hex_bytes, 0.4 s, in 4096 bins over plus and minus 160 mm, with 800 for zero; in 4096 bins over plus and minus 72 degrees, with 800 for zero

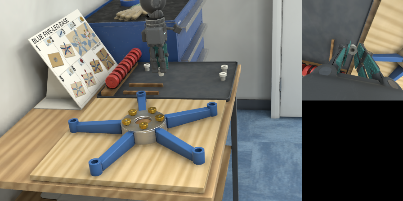R -22 532 1442, 1 100 1, -26 1 -97, 22. Base. Camera 657, -4 42 91, 99 10 0

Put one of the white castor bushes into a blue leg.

5ACB3289D800800800FF4800800800
